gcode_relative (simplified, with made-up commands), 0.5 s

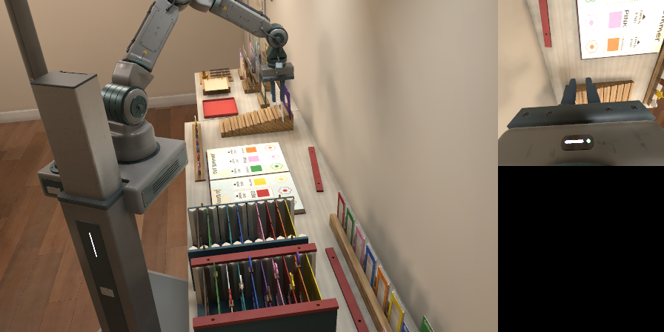R 491 -339 191, 0 0 -100, -46 89 0, 18. Base. Camera -981 -807 847, 79 32 -52, 34 -94 -5

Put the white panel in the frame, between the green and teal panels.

G91 G1 X113.8 Y31.4 Z-0.5
